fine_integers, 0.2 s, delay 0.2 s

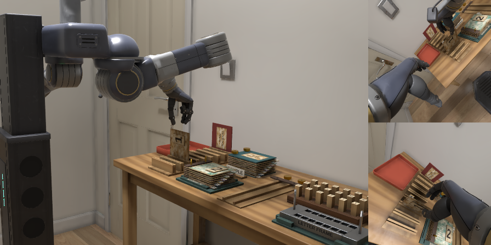R 470 72 178, 0 0 -100, 100 7 0, 35, tips 15 21 124, 23 72 126, 6 72 126, -10 40 66, -21 39 59. L 307 276 259, -12 0 -99, -96 24 12, 96, tips 15 12 123, 21 -106 124, 4 -106 125, -13 -107 122, -28 -104 102. Base. Camera -396 -1170 443, 57 80 -18, 81 -58 2
47027,7180,17841,21384,22980,0,3543,1514,2127,12441,2349,7175,12551,605,7165,12573,-1013,4020,6592,-2148,3880,5912,30685,27610,25871,18805,-23914,-1102,9600,1508,1202,12308,2107,-10567,12423,400,-10621,12530,-1252,-10689,12155,-2812,-10438,10221,0,0,0

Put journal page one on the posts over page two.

47086,7250,17396,21365,22999,-15,1942,1514,3127,12441,2349,6225,12551,605,6565,12573,-1018,4011,6583,-2062,3892,5838,30684,27645,25862,18807,-23902,-1106,9600,1508,1201,12308,2107,-10567,12423,400,-10620,12530,-1252,-10689,12154,-2812,-10438,10222,-15,12,-1
